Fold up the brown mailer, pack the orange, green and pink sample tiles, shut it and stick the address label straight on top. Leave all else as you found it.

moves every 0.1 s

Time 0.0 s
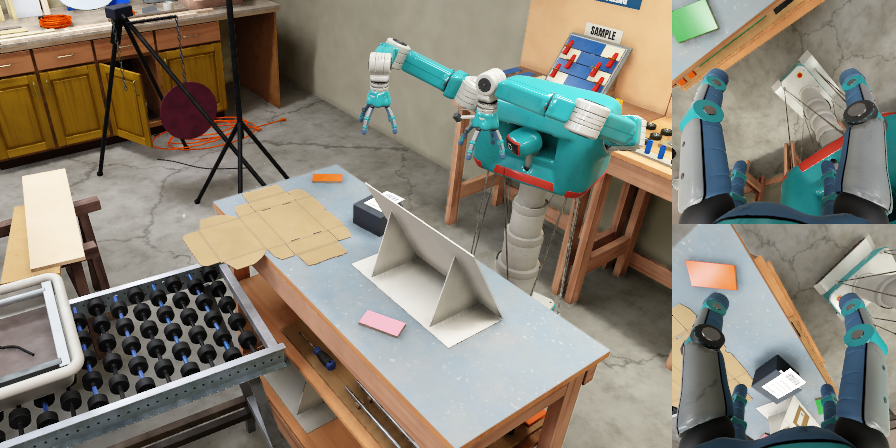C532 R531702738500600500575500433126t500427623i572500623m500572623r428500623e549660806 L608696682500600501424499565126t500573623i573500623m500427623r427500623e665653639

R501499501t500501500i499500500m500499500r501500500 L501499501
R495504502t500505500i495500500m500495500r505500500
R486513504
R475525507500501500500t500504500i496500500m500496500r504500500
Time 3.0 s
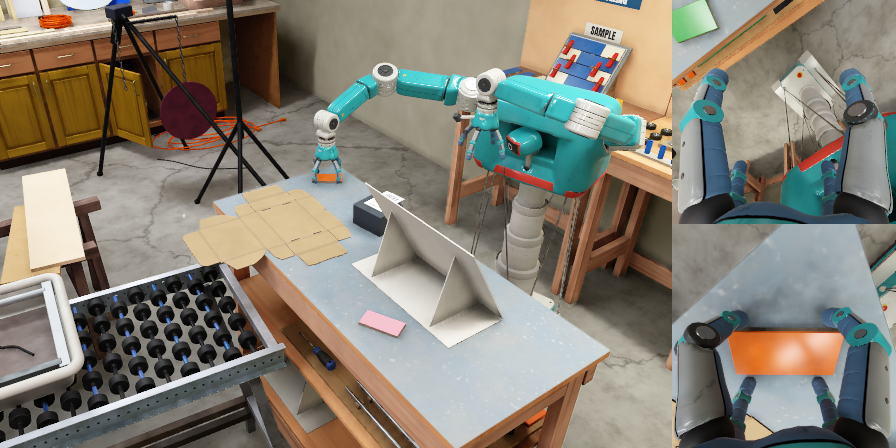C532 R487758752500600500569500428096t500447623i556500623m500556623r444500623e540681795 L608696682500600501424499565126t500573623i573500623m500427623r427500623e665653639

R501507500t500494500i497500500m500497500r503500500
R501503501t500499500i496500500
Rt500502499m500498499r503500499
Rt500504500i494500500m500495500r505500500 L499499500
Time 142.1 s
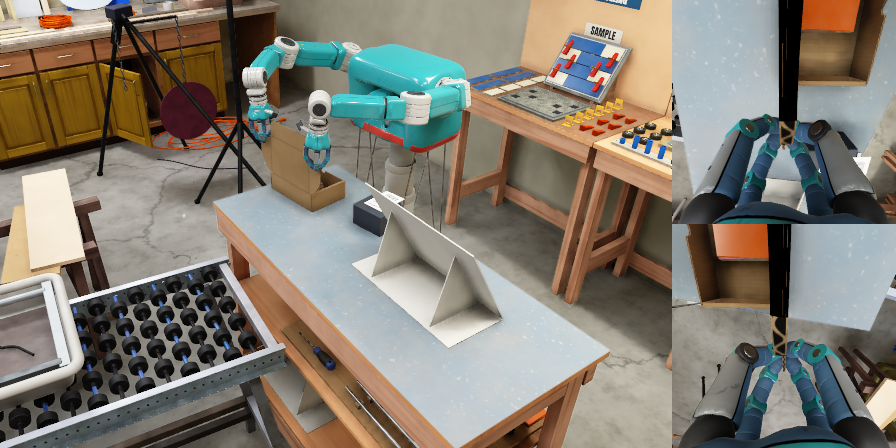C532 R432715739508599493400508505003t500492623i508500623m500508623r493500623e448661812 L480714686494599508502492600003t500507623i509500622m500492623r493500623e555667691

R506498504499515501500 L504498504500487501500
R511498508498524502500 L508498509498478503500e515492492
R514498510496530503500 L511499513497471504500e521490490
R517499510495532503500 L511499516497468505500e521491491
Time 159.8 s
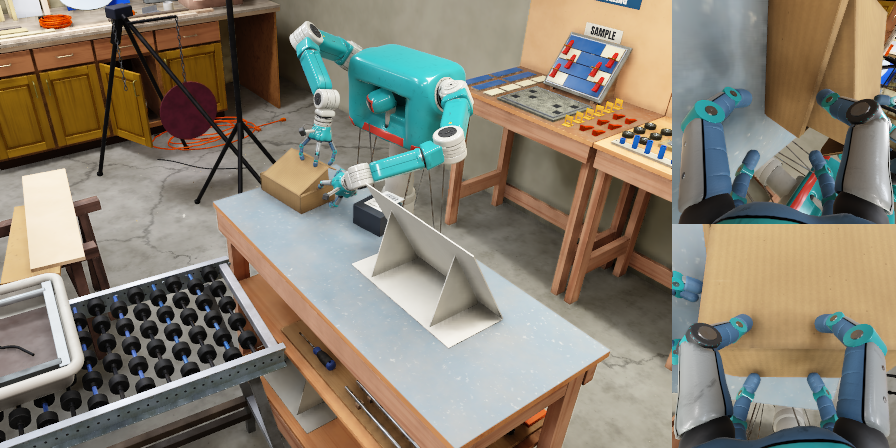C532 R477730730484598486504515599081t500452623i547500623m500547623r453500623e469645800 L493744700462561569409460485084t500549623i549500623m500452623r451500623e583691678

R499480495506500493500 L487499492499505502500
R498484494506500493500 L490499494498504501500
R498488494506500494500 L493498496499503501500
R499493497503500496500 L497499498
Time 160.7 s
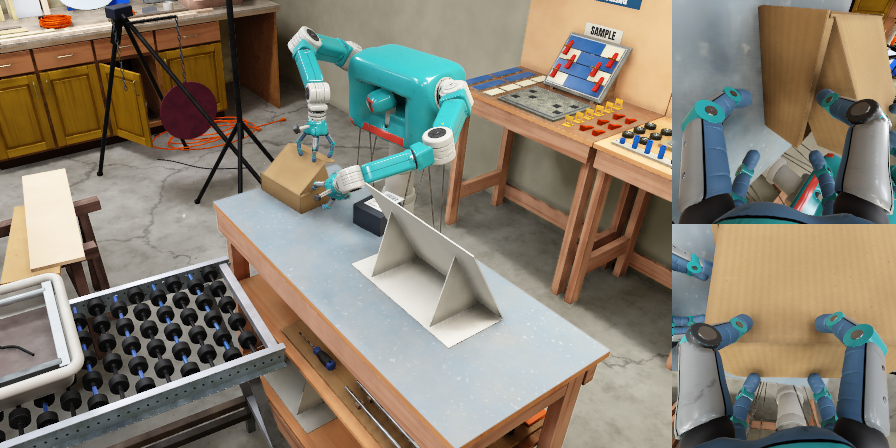C532 R476724727494600494505506600082t500452623i547500623m500547623r453500623e467649799 L489744697464562570410458491084t500549623i549500623m500452623r451500623e575693681

L498504504499501500500
L498506503
L500505501500500500500
L501505500502500498500
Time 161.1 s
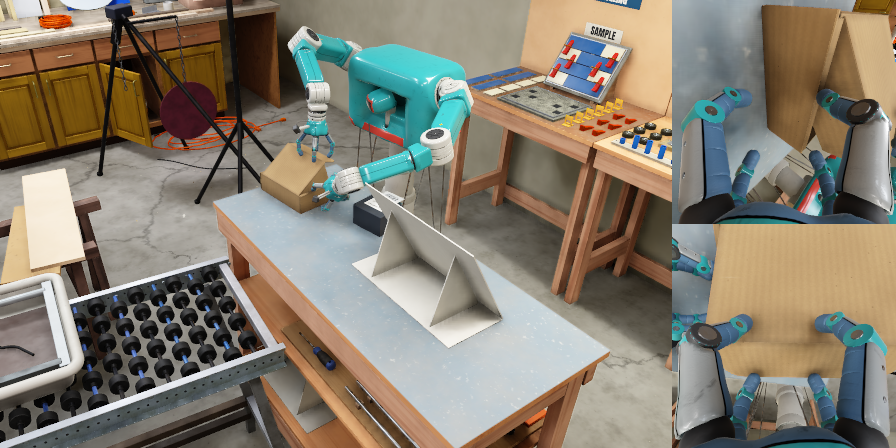C532 R476724727494600494505506600082t500452623i547500623m500548623r453500623e467649799 L488746698465562570410458492085t500549623i549500623m500452623r451500623e574695681

L502506500502500496500
L501506500
hold
Lt500495500
hold
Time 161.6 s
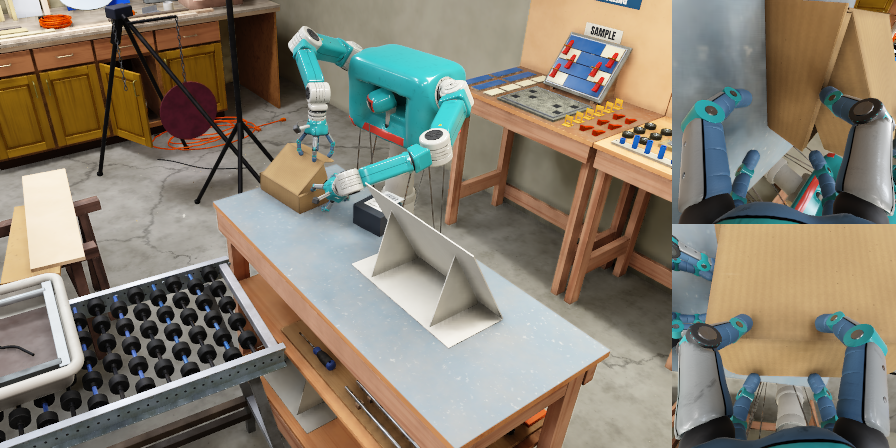C532 R476724727494600494505506600082t500452623i548500623m500547623r453500623e467649799 L488747698465561571409459491088t500552623i549500623m500452623r451500623e573695682

Lt500494500
R498500498502501498500 Lt500493500
R497502496 L502506500t500493501
R497507496495501507500 Lt500492501
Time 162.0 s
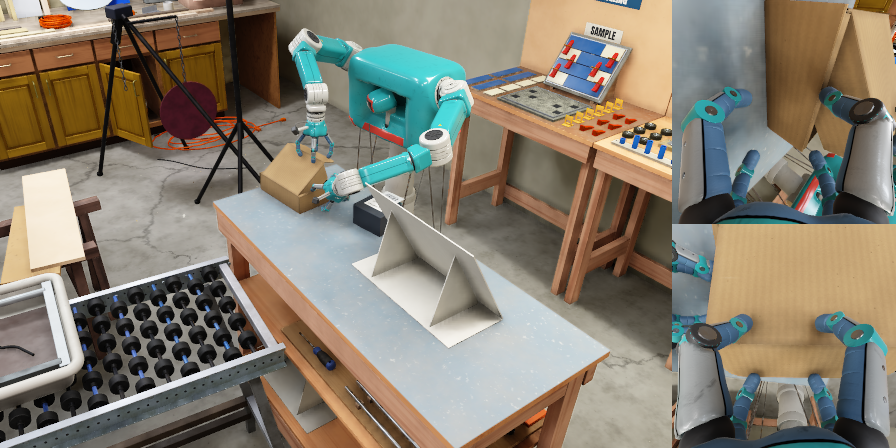C532 R475725726494600495506506600083t500452623i548500623m500548623r453500623e468651798 L488747698465561571409459491087t500552623i549500623m500452623r451500623e573695682

R497510497487501516500
R496511496486500515500 Lt500491500
R493511494489500511500 Lt500490500
R492509493 Lt500489500
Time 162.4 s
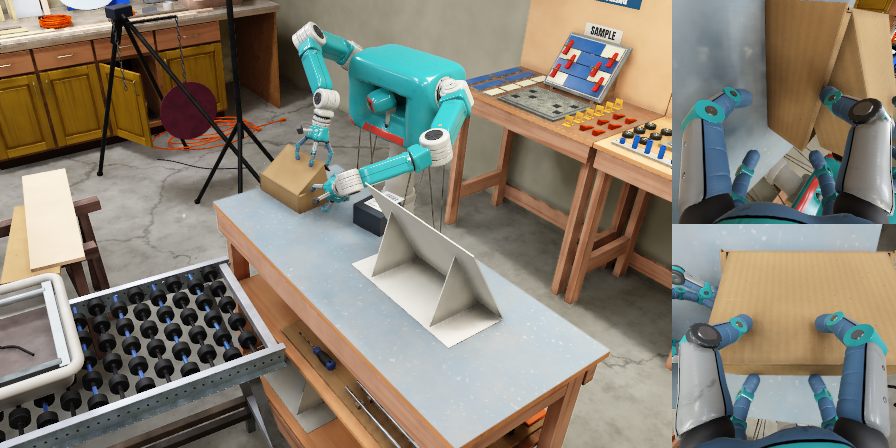C532 R473729724475594478504524597083t500452623i548500623m500549623r452500623e471645798 L488747698465561571409459491087t500552623i549500623m500452623r451500623e573695682

R493505494 Lt500489500
Lt500488500
R498501498
R499500499m500497500 Lt500487500
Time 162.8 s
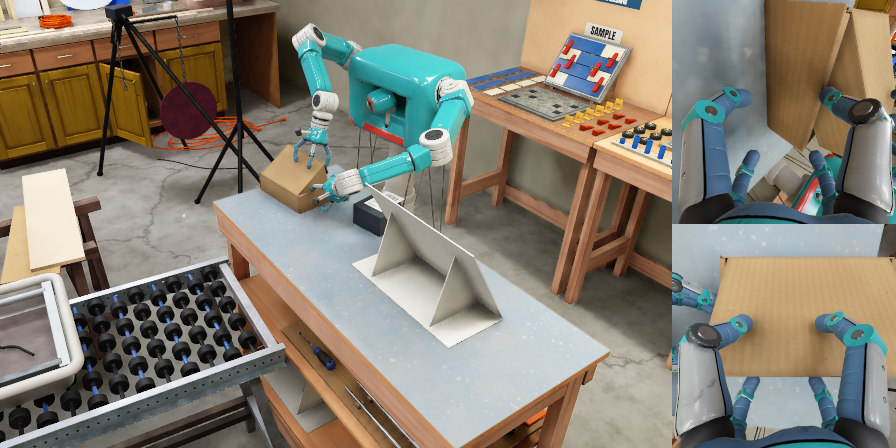C532 R472730723475594478504524597084t500452623i548500623m500549623r452500623e471647798 L488747698465561571410458491087t500552623i549500623m500452623r451500623e573695682

hold
R499500499r502500500 Lt500486500
R497502498502500498500
R495505496503499497500 L503506501t500485499
R494507495503499497500m500496500
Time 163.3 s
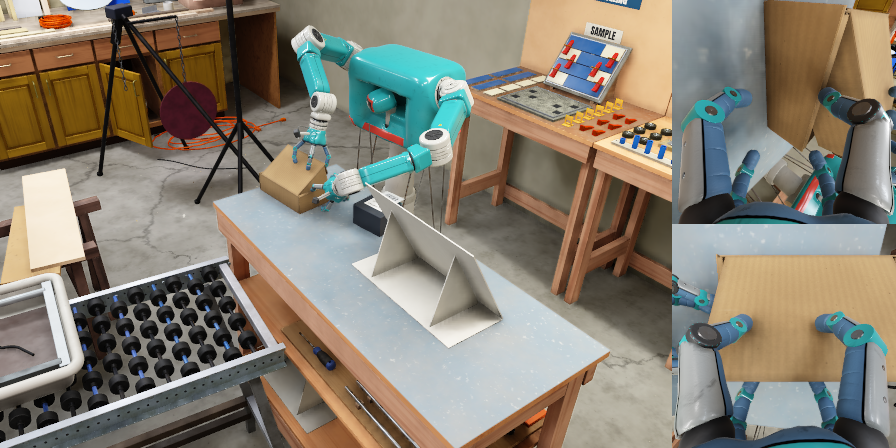C532 R471732723477595480504522598083t500452623i548500623m500549623r451500623e470649797 L488747697465561571410458490086t500551623i549500623m500452623r451500623e573695682

R495506496 Lt500485499
R497507498499501502500
R499507499496501505500m500496501 Lt500485499
R502508501494500507500r503500501
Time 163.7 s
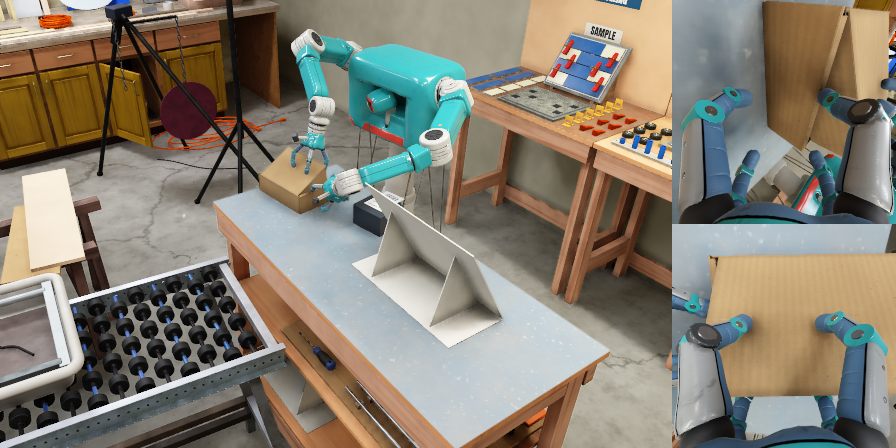C532 R470735722475595479504523597083t500452623i548500623m500548623r451500623e471651796 L488747697464561571410458490085t500550623i549500623m500452623r451500623e573695682

R503508502493500507500e514488498
R502505502495500505500r503500501e511491498 Lt500485499
hold
Rr503500500 Lt500485499
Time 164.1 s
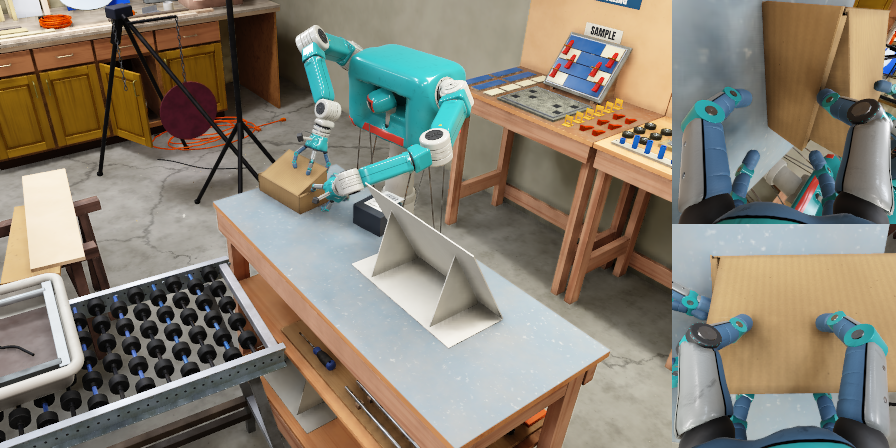C532 R471737723469591472501530596082t500452623i548500623m500547624r452500624e474647796 L488746697464561571410458490085t500549623i549500623m500452623r451500623e573695682

Lt500485499
R499501500500500501500
R501503502497499503500e501499500
R502505504496498504500i499500501m500498500e499499501
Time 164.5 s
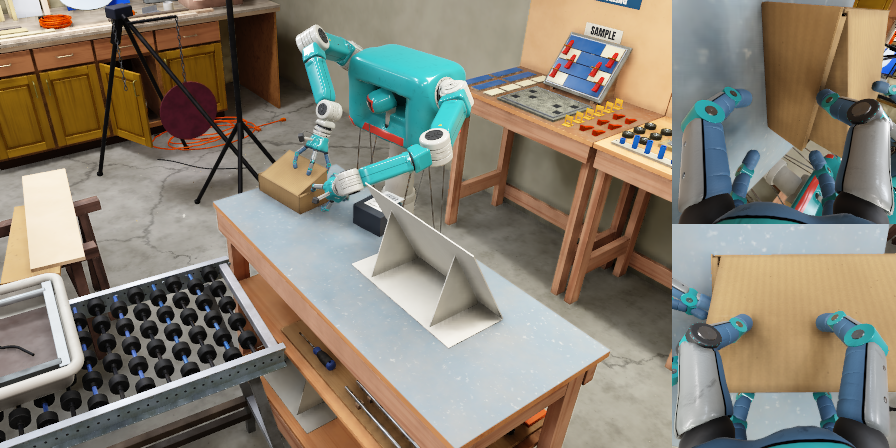C532 R471738723467589469499532595082t500452623i549500623m500547624r452500623e475647796 L488746697464561571410458490084t500549623i549500623m500452623r451500623e573695682

R502503503501498499500e492506501
R502502502508499493500
R501501501513500487500t500501500i497500500m500498499
R501501501515500484500i496500500 Lt500486500
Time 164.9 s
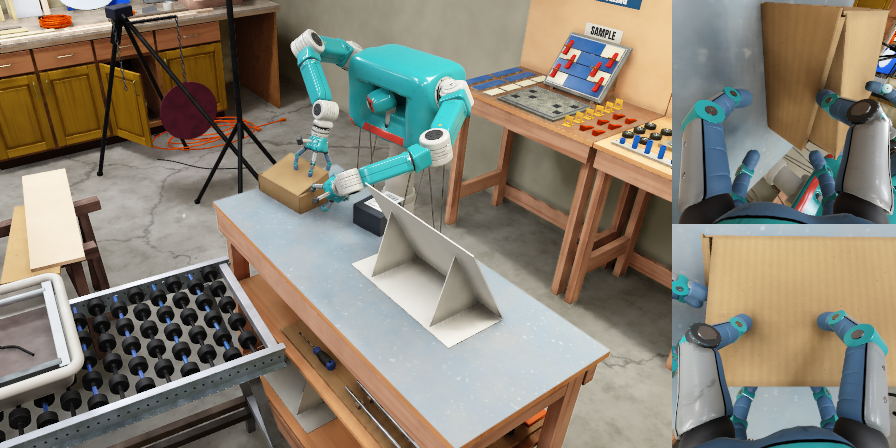C532 R472738724478596480501520598081t500452623i550500623m500546623r454500623e470651796 L488746697464561571410458490084t500548623i549500623m500452623r451500623e573695682

R501503501514500484500
R502505501512500485500i496500500m500501500r499500500
R503505501511500487500i496500500m500502500
R502506501509500489500
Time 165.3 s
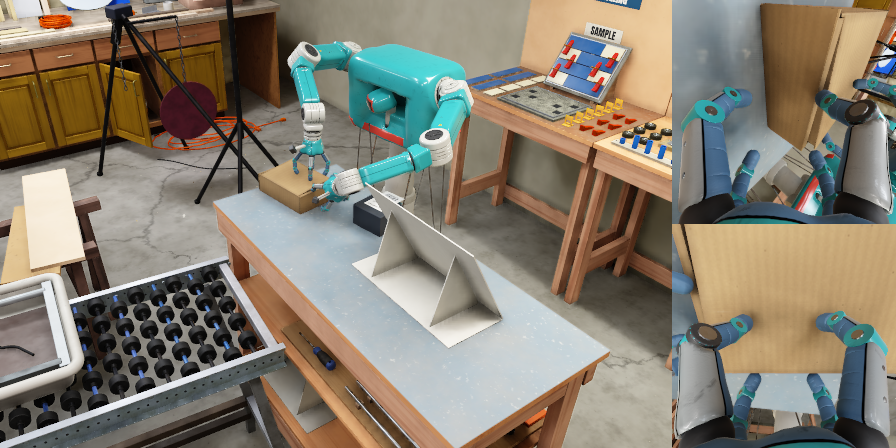C532 R473740725496600497504503600081t500452623i548500623m500546623r454500623e467662794 L488746697464560571410458490083t500548624i549500623m500452623r451500623e573695682

R503508501506500492500 Lt500487499
R502508501504500495500i496500500
R502506501
Ri497500501r499500500 Lt500488499
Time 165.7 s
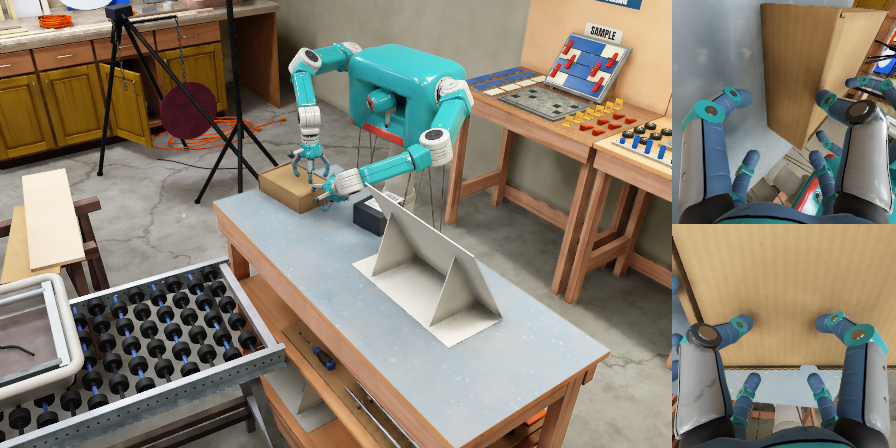C532 R473742725501600501504499600081t500452623i547500622m500547623r453500623e467667793 L488746697464560571410458490083t500548624i549500623m500452623r451500623e573695682

R503504501501499498500
hold
hold
R505504502 L507507503
R509504503t500500501 L511507504t500488499
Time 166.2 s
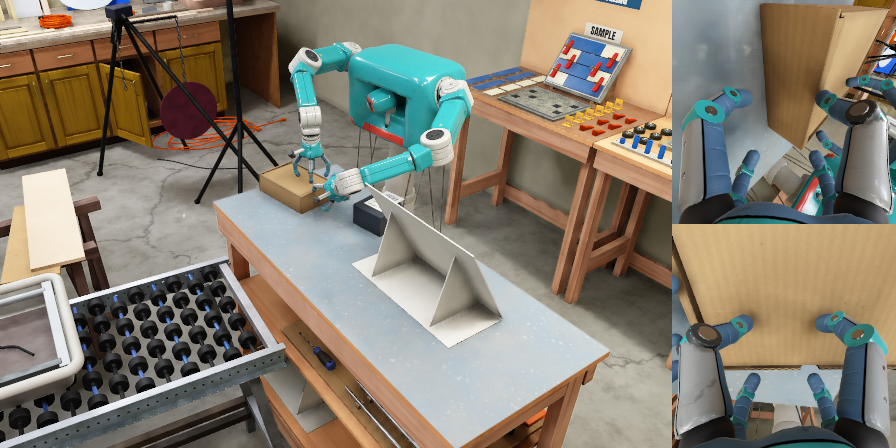C532 R474742725500600502503498600081t500453623i548500623m500547623r453500623e467667793 L489746698464561571410458490083t500548623i549500623m500452623r451500623e574695681

R514504506 L515507506500500496500
R518504508i497500502 L518507507t500489499
R519504508t500499500 L520507508
R518504507 L519507507
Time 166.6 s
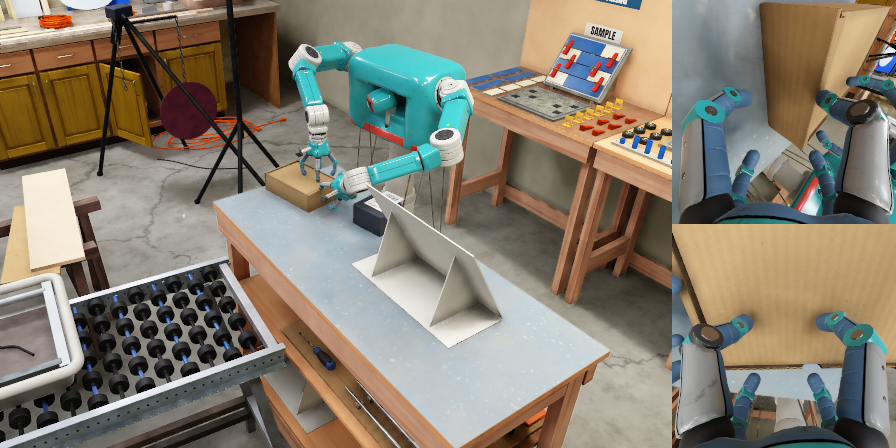C532 R480742728500600501503499600081t500452624i549500623m500547623r453500623e467664793 L495746701464561571410459490083t500548623i549500623m500452623r451500623e581694679

R514504506 L515507505t500489499
R510505505i495500501 L511507503
R506505503i494500501 L507507502t500489499
hold
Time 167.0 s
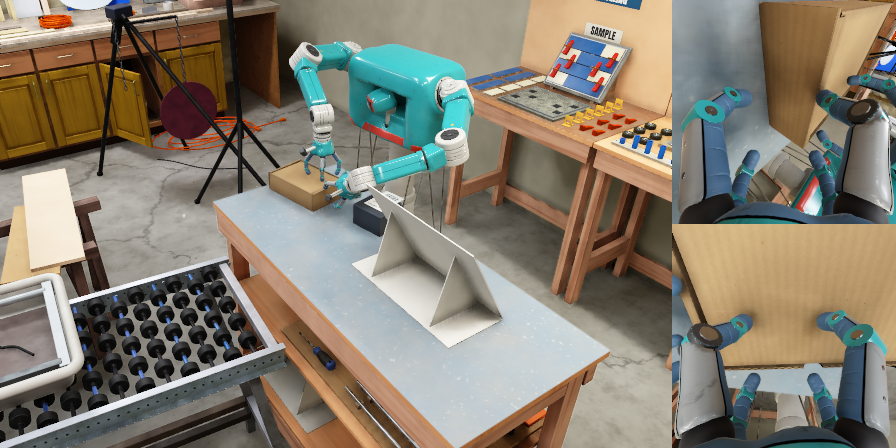C532 R483742729500600501503499600082t500452623i550500624m500547623r453500623e468662794 L498746702465561571409459490084t500549623i549500623m500452623r451500623e585694678

hold
Ri493500500
Lt500490499e499508501
Le501516502
Ri492500501 Lt500490500e502523504
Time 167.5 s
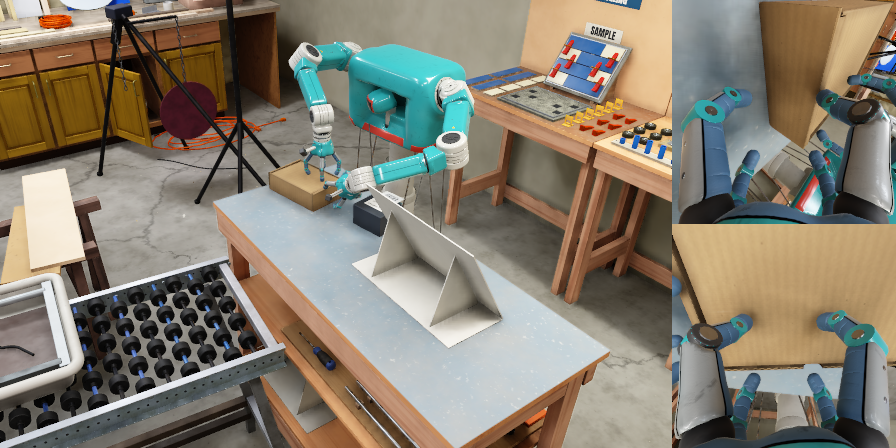C532 R483742729500600501503499600082t500452623i549500623m500547623r453500623e468662794 L498746702465561571409459491084t500549623i549500623m500452623r451500623e585696678

Le502525505
Rt500501500 L502506500e501525506
Le500524507
Ri491500500 Le499524508
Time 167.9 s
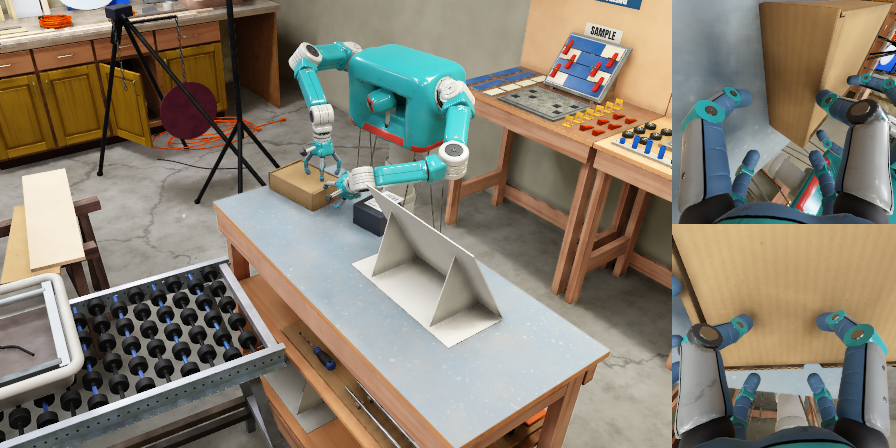C532 R483742729500600501503499600081t500452623i549500623m500547623r453500623e468662794 L498746702465561571409459490084t500548623i549500623m500452623r451500623e587706681

Le498524509
Ri491500500 Le497525510
R503504502t500502500i492500500m500497500r502500500 L502506500500500497500i498500500m500503500r503500500e496524511
R503498502t500511500i488500500m500489500r511500500 L505499499t500487500i490500500m500511500r511500500e499513506
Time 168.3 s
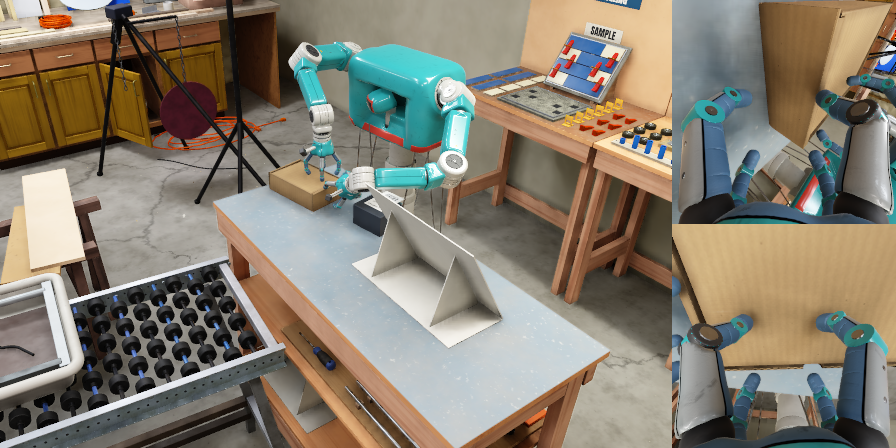C532 R483742729501600501503499600080t500453623i547500623m500546623r453500623e468662794 L499746702465561571409459490082t500548623i548500623m500453623r452500623e586716684

R503491501t500512500i487500500m500488500r512500500 L508489499i489500500m500512500r512500500e505500500
R498480501t500512500i488500500m500488500r512500500 L518477499496500502500t500488500i488500500m500512500r512500500
R492471503t500512500i488500500m500488500r512500500 L528467501491501509500t500488500i488500500m500512500r512500500
R483475507t500512500i488500500m500488500r513500500 L536466502488501513500t500488500i488500500m500512500r512500500
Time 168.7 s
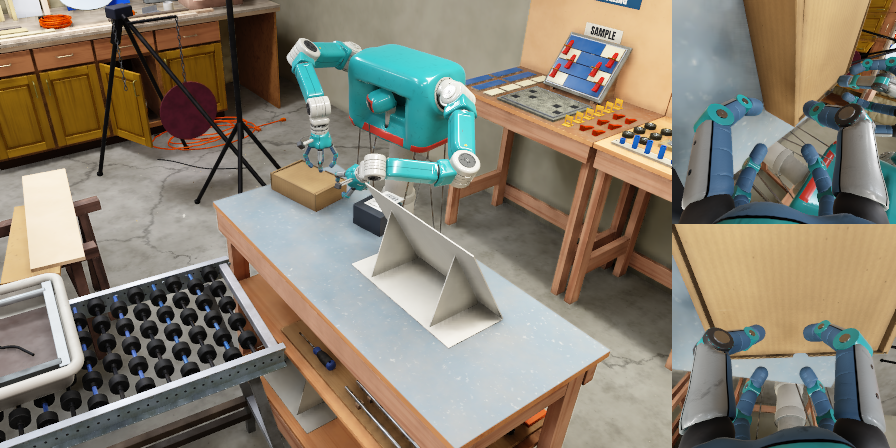C532 R480734730502600502503498600050t500469623i532500623m500532623r467500624e466659796 L507737701461564566413452495052t500532623i535500624m500467623r466500623e595714682

R474485508500499500500t500507500i494500500m500494500r507500500 L539469502486501516500t500487500i487500500m500512500r512500500
R468494509499499501500t500506498i492500498m500492498r509500497 L541475499485501518500i487500500m500512500r512500500
R467497509499499501500t500503500i496500500m500496500r504500500 L543481496484501520500t500494500i494500500m500505500r510500500
R468497510t500504499i495500499m500495499r506500498 L544487494483501521500t500496500i494500500m500505500r505500500
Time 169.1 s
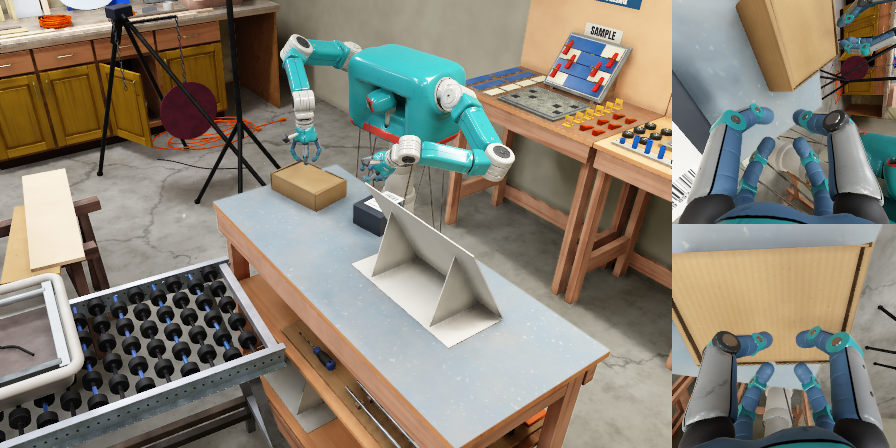C532 R467732734502600501502498600035t500476623i525500622m500524622r476500623e460657801 L525727700443565551429430510030t500521623i523500624m500477623r478500623e621709683

R468497510500499500500t500500501i501500501m500501501r499500501 L543493492482501521500t500498499i497500499m500502499e563494523
R466498510499499501500t500502499i498500499m500498499r503500499 L542497489482502521500t500495498i491500497m500508498r506500498e560500530
R466498509499499501500t500506498i491500497m500492497r508500497 L542501488482502520500t500499499i498500499m500501499r501500499e555508537
R467497509499499501500t500501500i499500500m500499500r501500500 L541502487482501520500t500495498i493500497m500506497r507500497
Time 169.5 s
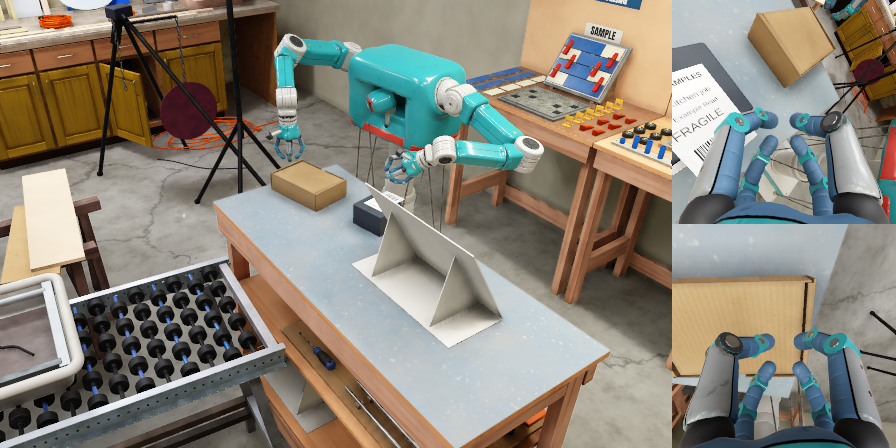C532 R452731738501600501500499600027t500480622i520500621m500520621r481500621e454658806 L542726695425557535453418533022t500517622i517500622m500482622r482500622e647708696

R468497509t500503499i495500499m500495499r505500499 L540503487482501521500t500493497i490500495m500510495r511500495
R473498508500499501500t500496501i504500502m500504502r495500502 L537506485482501521500t500490496i486500494m500514494r514500494
R480498506t500497501 L533511484482501520500t500493497i490500495m500510496
R489498503 L525519481482501520500t500507504i509500505m500492505r491500505
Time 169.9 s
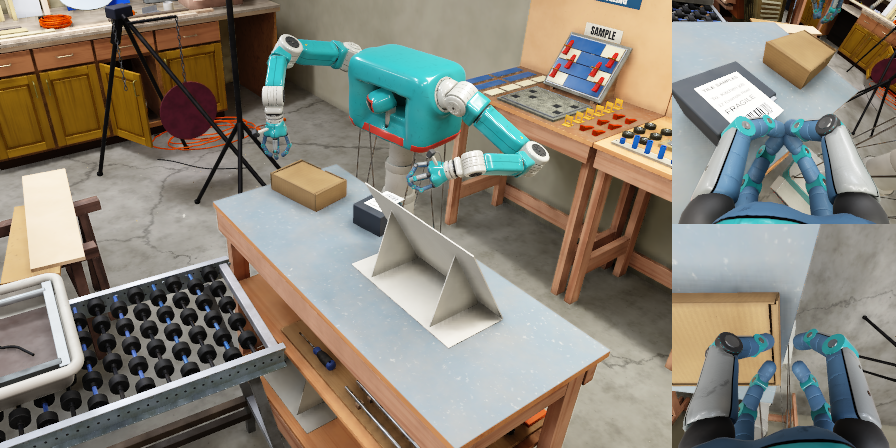C532 R441730741500600501499499600031t500477623i522500623m500522622r478500622e450659810 L557730688411539523480420556004t500509619i507500618m500492618r493500618e660723717

R497499501499500500500 L516526479482502520500
R500499500 L509527481484501517500
L503522486488501513500t500504501i505500502
L501513493493501507500r498500500
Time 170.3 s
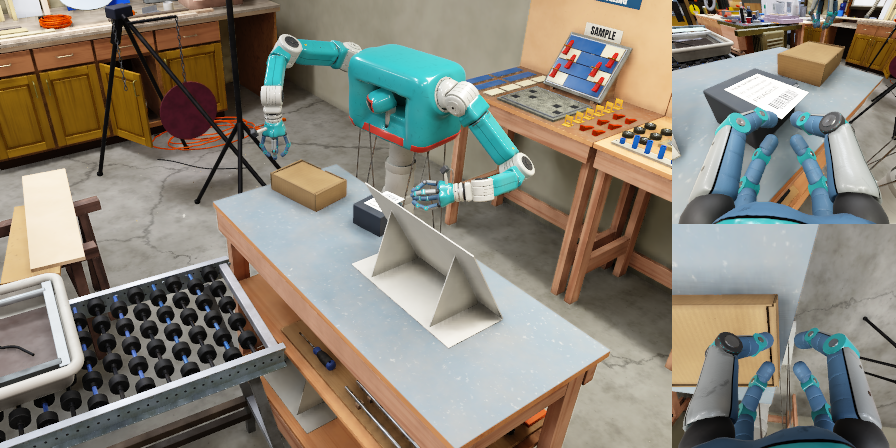C532 R441730741500600500499500600033t500477623i523500623m500523623r477500623e450659810 L560740680404521518498430571023t500518623i518500623m500482623r482500623e654739729

L500504498
hold
hold
hold
hold
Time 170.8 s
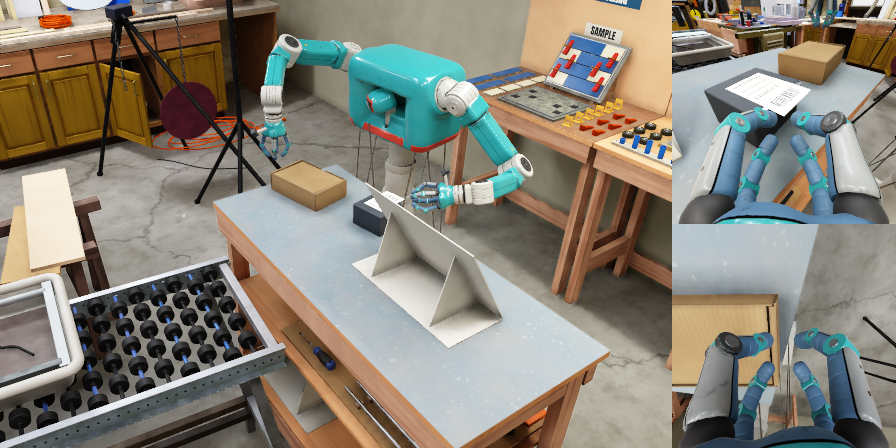C532 R441730741500600500499500600033t500477623i523500623m500523623r477500623e450659810 L560740680404521518499431572024t500519623i518500623m500482623r481500623e653740729

L488501504
L476503507500499500500
L475501506
L482499504
